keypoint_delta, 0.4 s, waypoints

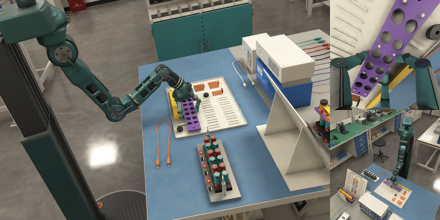R -50 859 1196, 0 100 0, -100 0 -10, 63, tips 0 -51 152, 30 17 150, -29 17 150. Base. Camera 880, -10 57 82, 98 18 0

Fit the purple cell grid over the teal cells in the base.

R500474499485499499516499502t500527494i490487495m510486495
